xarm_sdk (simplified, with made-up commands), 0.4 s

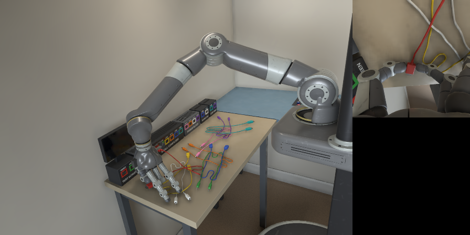R 541 410 4, -2 0 -100, -100 8 2, 22, tips 0 -24 158, 30 125 156, 0 21 160, -30 125 157. Base. Camera -143 940 653, 63 -67 -40, -76 -64 -13
arm.set_servo_cartesian([540.9, 409.8, 3.6, 179.1, 0.0, -94.5])
arm.set_gripper_position(121)
arm.move_thumb(0.0, -24.1, 157.7)
arm.move_index(30.3, 124.9, 156.3)
arm.move_middle(0.0, 20.9, 160.2)
arm.move_ring(-30.3, 125.0, 156.7)
base.move(0.0, 0.0, 0.0)

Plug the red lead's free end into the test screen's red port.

arm.set_servo_cartesian([539.6, 409.2, 9.5, 179.0, 0.0, -94.5])
arm.set_gripper_position(14)
arm.move_thumb(0.0, -17.2, 154.7)
arm.move_index(30.3, 121.0, 159.3)
arm.move_middle(0.0, 5.9, 154.4)
arm.move_ring(-30.3, 123.0, 158.7)
